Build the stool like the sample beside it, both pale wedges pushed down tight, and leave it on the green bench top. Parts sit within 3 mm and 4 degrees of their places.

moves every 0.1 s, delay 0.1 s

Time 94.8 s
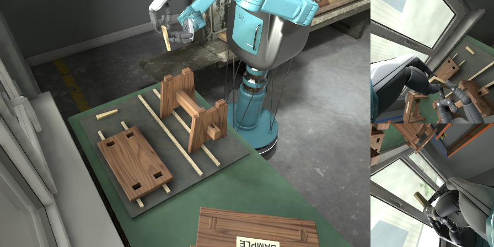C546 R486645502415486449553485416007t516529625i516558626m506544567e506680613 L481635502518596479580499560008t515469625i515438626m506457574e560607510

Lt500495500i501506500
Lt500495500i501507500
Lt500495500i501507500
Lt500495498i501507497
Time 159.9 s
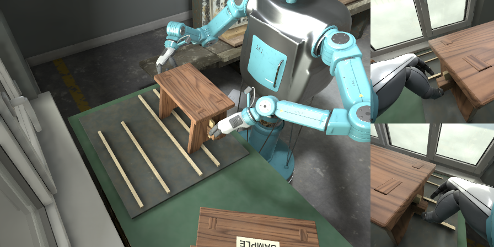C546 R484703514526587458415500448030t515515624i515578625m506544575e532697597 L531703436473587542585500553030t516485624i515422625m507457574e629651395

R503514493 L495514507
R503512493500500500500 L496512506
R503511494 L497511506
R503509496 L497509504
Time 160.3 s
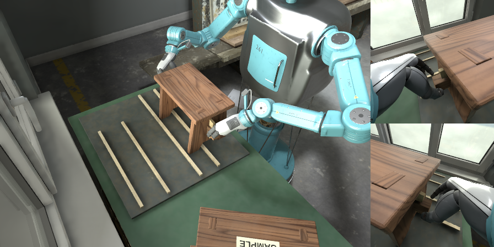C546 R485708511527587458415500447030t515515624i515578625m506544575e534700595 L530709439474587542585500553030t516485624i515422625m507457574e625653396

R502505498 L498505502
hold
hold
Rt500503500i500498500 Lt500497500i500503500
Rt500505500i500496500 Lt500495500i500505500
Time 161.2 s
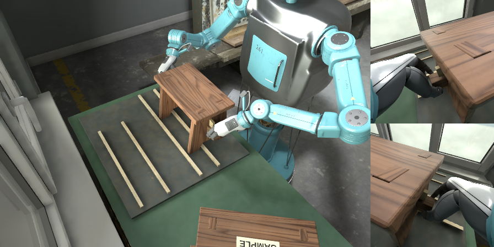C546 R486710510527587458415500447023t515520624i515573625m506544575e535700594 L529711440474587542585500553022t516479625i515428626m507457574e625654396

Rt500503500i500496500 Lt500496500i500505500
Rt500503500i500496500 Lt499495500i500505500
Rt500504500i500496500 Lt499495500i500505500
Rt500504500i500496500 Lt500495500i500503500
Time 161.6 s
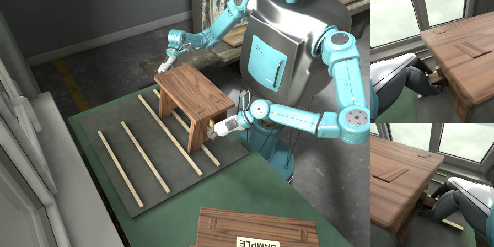C546 R486710510527587458415500447017t515524624i516568625m506544575e535700594 L529710440474587542585500553015t515475625i515433626m507457574e625654396

Rt500504500i500496500 Lt501493498i501508498
Rt500499500i499500500 Lt502480494i503521493m500500497
Rt500512497i501488497m500500498 Lt503468487i505532485
Rt502525492i504476491m500500497 Lt503466485i506534483m500500497
Rt504535486i506467485m500500497 Lt504465485i506535483m500500497
Rm500500497 L500499501m500500497
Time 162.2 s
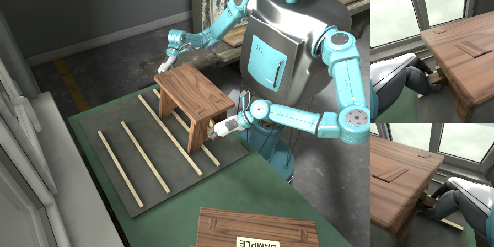C546 R486710510527587458415500447011t515528624i516565625m507544572e535700595 L529711440474587542585500553011t516472624i517436625m507457571e625654396

Rt503534486i505467485m500500497 Lm500500497
Rm500500497 Lm500500497
Rm500500497
R500498500 L500497500m500500497
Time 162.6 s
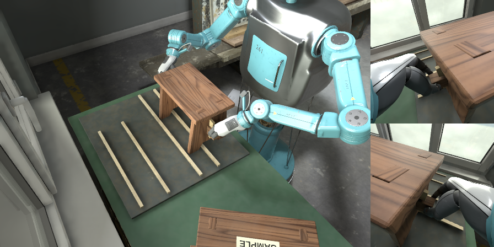C546 R486710510527587458415500447011t515528624i516564625m507544569e535700594 L529711440474587542585500553011t516472624i516436625m507457567e625654396

R501486498i506467484m500500497 L501485499
R503473495 L504473496m500500497
R510470485t505534485m500500497 L511470485
R520479475 L522477474
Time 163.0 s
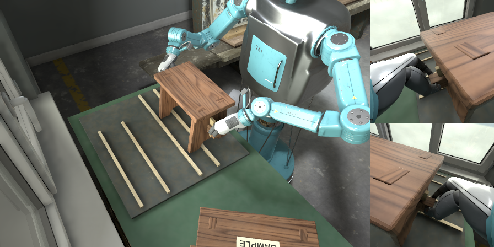C546 R486706509527587458415501447011t514528624i515564625m507544566e533699593 L530706439474587542585500553011t515472624i515436625m507457565e626652395

R525486468500499500500 L527487467m500499499
R525492467m500501498 L528494466500499500500
R525496467499499500500 L528497467
R526497467 L529497467500499500500
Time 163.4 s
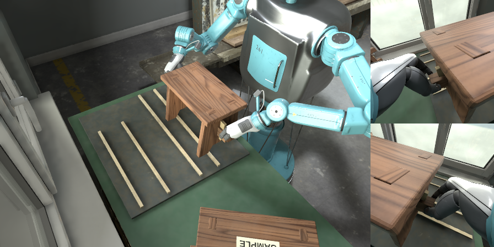C546 R496701495527587458415501447011t515528624i515564625m507544563e531701580 L541701425473587542584500554011t515472624i515436625m507456563e644645395

R526496466499499500500 L529497466
R526497466500499500500 L529498466
R526498466500499500500 L528497466500499500500
R526497466e503500473 L529497467
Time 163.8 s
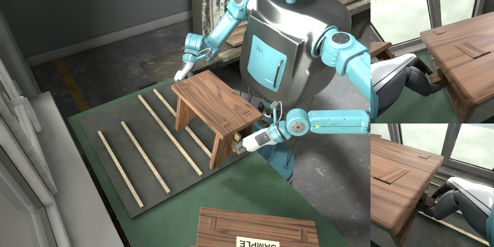C546 R507700479528587458416501445011t515528624i515564625m507545563e533703568 L552701411473587542584500554011t515472624i515436625m507456563e658641398

R526497467500499500500e495495478 L529497467
R526497467e488490480 L528497467500499500500
R526497466499499500500e486488479 L528497467
R526497466499499500500e486486477 L528498467
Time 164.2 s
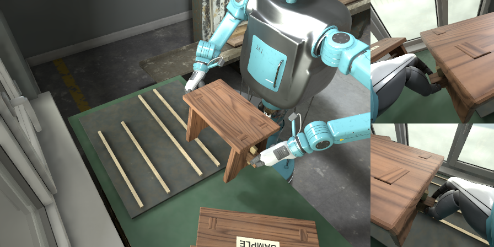C546 R518701464528587459417500445011t515528624i515564625m507545563e529699558 L564700396472587542583500556011t515472624i515436625m507456563e667639402

R526497467e491487474 L529498467
R526497467500499500500e501490470 L529497467500500500500
R526497467e510494468 L528496467500499500500
R525497467e512493468 L528496467
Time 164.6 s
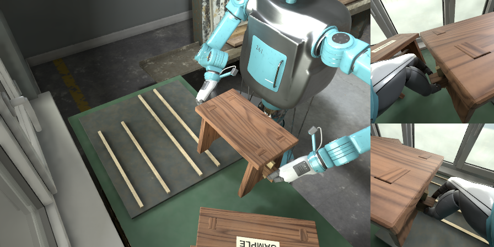C546 R529701449528587459418500443011t515528624i515564625m507545563e529695545 L575701381472587542583500556011t515472624i515436625m507456563e672638404

R525496467499499500500e506488470 L528497467
R525496467e498482472 L528498468499499500500
R523498470e495478474 L526499470
R520501474500499499500e495478477 L523501474
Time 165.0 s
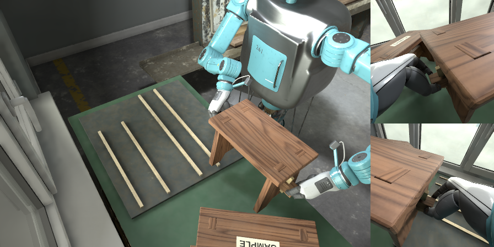C546 R539701435528587459418500443011t515528624i515564625m507545563e530688533 L587701367471587541582500558011t515472624i515436625m507456563e673638405

R515507481e495484485 L516507481
R509514489e495490492 L510514488
R504516495e494493499 L505516495
R501513499e493494501 L502513499
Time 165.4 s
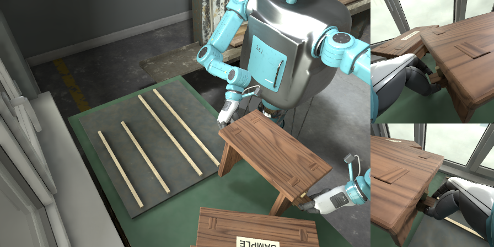C546 R545706427529587460419501442011t515528624i515564625m507545563e528683529 L593706360471587541582500557011t515472624i515436625m507456563e670639403

R500506502e494496502 L501506501
R499501502e497499501
Re499499500
L501497501
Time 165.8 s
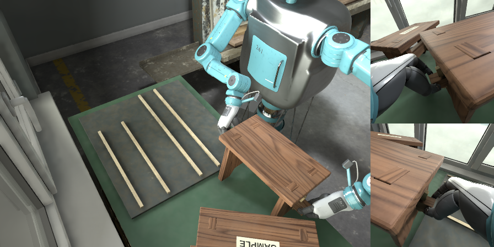C546 R545709427529587459418500442011t515528624i515564625m507545563e527683529 L593709360471587541582500558011t515472624i515436625m507456563e669639403

hold
hold
R500496502
hold
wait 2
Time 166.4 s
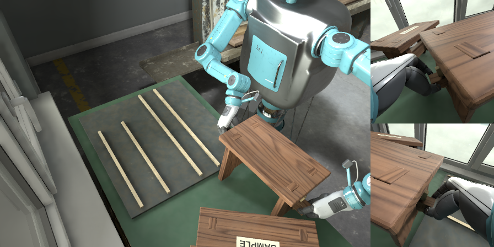C546 R545709427529587459419501442011t515528624i515564625m507545563e527683529 L593709360471587541582500558011t515472624i515436625m507456563e669639403

R501501502e498499501 L500501501
R501506502e496498501 L500505500
R500508502e496498501 L500507500
R500506502499501500500e496497501 L500506500
R500503502e497497501
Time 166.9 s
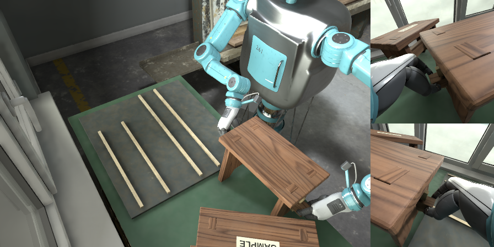C546 R545713427529587459418500442011t515528624i515565625m507545563e525682530 L593713360471587541582500558011t515472624i515436625m507456563e667640402

hold
L501498501
hold
R500497501
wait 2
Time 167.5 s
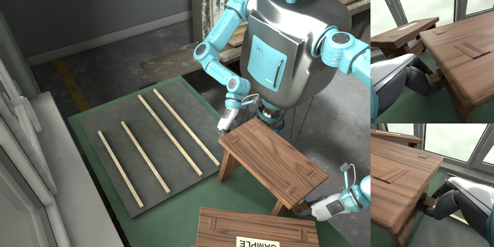C546 R545713427529586459418500443011t515528624i515565625m507545563e525682530 L593713360471587541582500558011t515472624i515436625m507456563e667640402

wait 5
Rt505532487i506468485 Lt505467486i506533485m500499500
R500500501t502516495i502484495 L500501501t502483495i502517495
Rt500499500i499500500 Lt500501500i499500500m500501500
Ri500501500 L500500501i500499500m500501500
Rt500499500i500501500 Lt500502500i500499500
Rt500499500i500501500 Lt500501500i500499500
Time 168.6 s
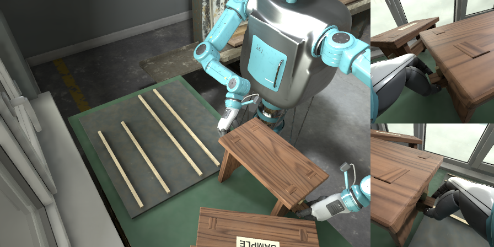C546 R545713427529586458418500443015t514526624i515567626m507545563e525682530 L593713360471587540582500558015t515474624i515433626m507456563e667640402

Rt500497500i500502500 Lt500503500i500498500
R500500500t500490500i500509500m500499505 Lt501509500i501491500m500501505
Rt501488500i501513500m500498507 Lt501512500i501487500m500501506
Rt501491500i501509500m500499509 Lt500509500i500490500m499499507
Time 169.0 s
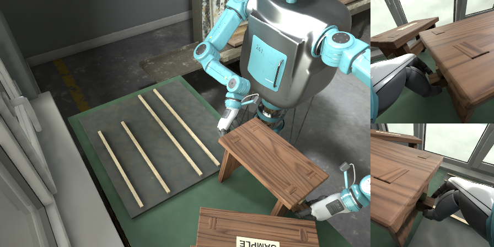C546 R545713427529586458418500443026t515518624i515575626m507544567e525682530 L593713360471587540582500557026t515482624i515425626m507457567e667640402

Ri500504500 Lm499500506
Rm499501504 Lt500501500m500500505
Rm499500502
R497492503m500500502e492492501 L503492496m500500502
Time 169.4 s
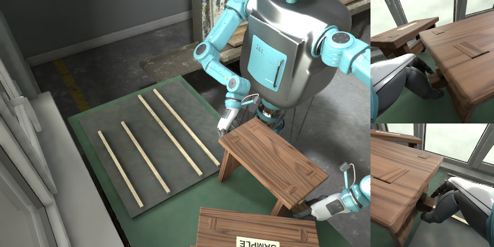C546 R545713427529586458418500443032t515514624i515579626m506544573e525682530 L593713360471587540582500557032t515486624i515420626m506457573e667640402

R493481508500499500500e481483503 L507480490
R489469512e478480504 L513467488
R487462512501500500500e481481504 L517460491
R488459510e485481502 L519458494
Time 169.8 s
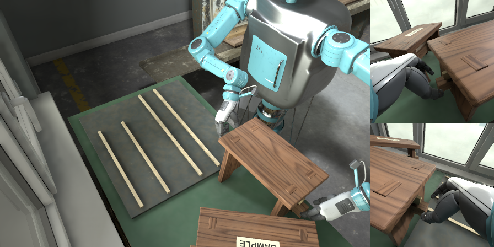C546 R541702431529586459418500442032t515514624i515579626m507543574e517674532 L597701356471587540582500558032t515486624i515420626m506457574e671638404

R490460508e487481501 L519461497501500500500
R491464507 L518465499
R492468505500499500500 L516469500
R493472504 L514473500
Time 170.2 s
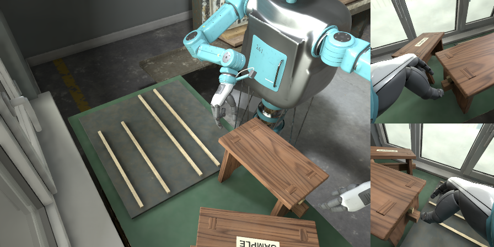C546 R537686435529586459418500442032t515514624i515579626m507543574e513667532 L605686355471587541582500558032t515486624i515420626m506457574e677636408

R494476504 L512478500
R496484503 L508485500
R498493501 L503493500
hold
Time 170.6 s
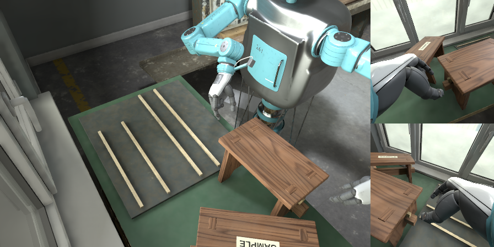C546 R536679436529587459419500442032t515514624i515579626m507543574e511664532 L609679355471587541582500558032t515486624i515420626m506457574e679635409

hold
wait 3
R500501500 L499500499
hold
L500500499
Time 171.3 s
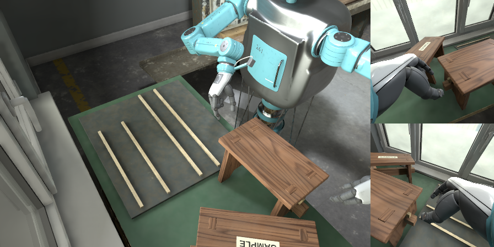C546 R536679436529587459419500442032t515514624i515579626m507543574e511664532 L608679355471587541582500558032t515486624i515420626m506457574e678635409

hold
hold
hold
hold
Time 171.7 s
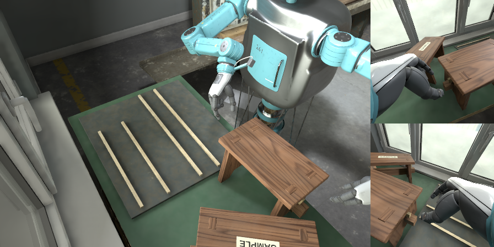C546 R536679436529587459419500442032t515514624i515579626m507543574e511664532 L608679354471587541582500558032t515486624i515420626m506457574e678635409

hold
hold
hold
hold
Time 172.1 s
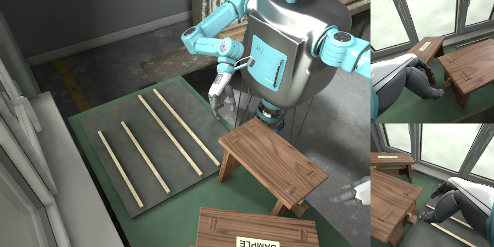C546 R536679436529587459419500442032t515514624i515579626m507543574e511664532 L608679354471587541582500558032t515486624i515420626m506457574e678635409

R500500499
done
